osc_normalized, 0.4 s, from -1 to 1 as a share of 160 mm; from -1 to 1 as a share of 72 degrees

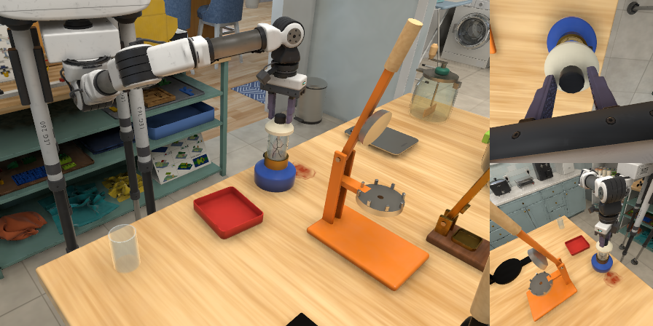R 620 427 1114, 0 1 -100, -84 -55 -1, 42. Camera 1431 -127 1565, -74 41 -53, 46 89 4

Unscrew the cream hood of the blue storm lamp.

[0.003, -0.002, -0.001, 0.000, 0.005, -0.229, 0.24]
